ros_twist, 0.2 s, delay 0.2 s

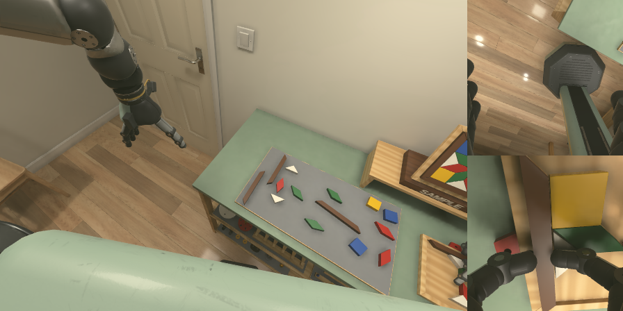R 339 -721 24, -1 6 -100, -93 37 3, 11, tips 0 -16 129, 23 82 142, 0 12 131, -23 92 138. L 427 286 321, 0 0 -100, 0 -100 0, 126, tips 0 76 145, 23 -74 147, 0 -74 147, -23 -74 147. Base. Camera 125 11 732, 57 10 -82, 17 -99 0

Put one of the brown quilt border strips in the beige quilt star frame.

right_twist: {linear: {x: 0.001, y: 0.000, z: -0.003}, angular: {x: 0.00, y: 0.00, z: 0.00}}
right_gripper: {position: 0.000}
right_thumb: {thumb_x: 0.000, thumb_y: 0.000, thumb_z: 0.000}
right_index: {index_x: 0.000, index_y: 0.000, index_z: 0.000}
right_middle: {middle_x: 0.000, middle_y: 0.006, middle_z: 0.001}
right_ring: {ring_x: 0.000, ring_y: 0.000, ring_z: 0.000}
left_twist: {linear: {x: 0.000, y: 0.000, z: 0.000}, angular: {x: 0.00, y: 0.00, z: 0.00}}
left_gripper: {position: 0.126}
left_thumb: {thumb_x: 0.000, thumb_y: 0.000, thumb_z: 0.000}
left_index: {index_x: 0.000, index_y: 0.000, index_z: 0.000}
left_middle: {middle_x: 0.000, middle_y: 0.000, middle_z: 0.000}
left_ring: {ring_x: 0.000, ring_y: 0.000, ring_z: 0.000}
cmd_vel: {linear: {x: 0.000, y: 0.000}, angular: {z: 0.00}}
